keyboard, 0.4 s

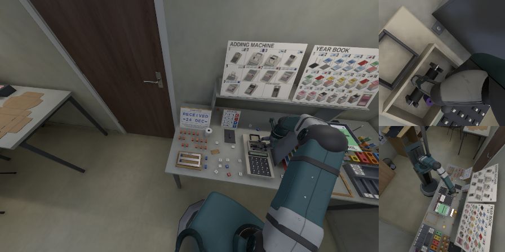R 464 766 388, -68 73 -1, 69 64 -34, 0, tips 60 47 114, 21 47 121, 6 38 105. Base. Camera 851, 0 81 59, 100 0 0

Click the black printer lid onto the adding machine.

> a29 r16 w32 i7 q29 j1 thumb -10 -2 5
